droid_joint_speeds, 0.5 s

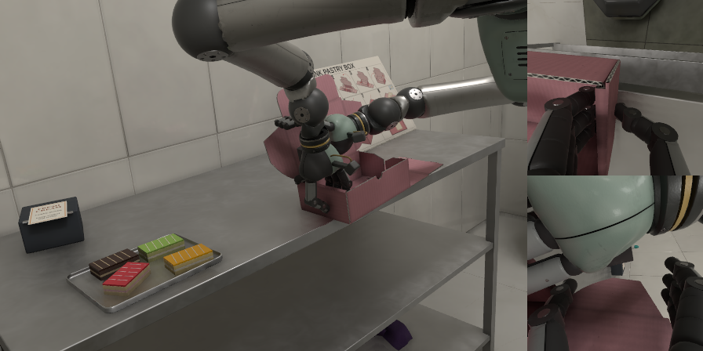R joints 38 31 -64 102 -18 -3 46, 536 131 943, 33 92 -21, 7 20 98, 112, tips 0 -61 149, 23 70 147, 0 69 147, -23 70 147. L joints 86 42 -109 114 -56 -11 66, 463 118 832, 9 -24 -97, 5 97 -24, 3, tips 0 6 142, 23 -15 145, 0 -15 146, -23 -15 146. Torso joints 738. Base. Camera -222 851 1214, 74 -61 -29, -66 -75 -10

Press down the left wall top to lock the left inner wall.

[0.00, 0.00, 0.00, 0.00, 0.00, 0.00, 0.00, 0.00, 0.000, -0.018, -0.011, 0.000, 0.000, 0.000, 0.000, 0.000, 0.000, 0.000, 0.000, 0.000, 0.00, 0.00, 0.00, 0.00, 0.00, 0.00, 0.00, 1.00, 0.000, 0.029, 0.019, 0.000, -0.015, 0.005, 0.000, -0.016, 0.006, 0.000, -0.019, 0.007, 0.000, 0.000, 0.000, 0.000]
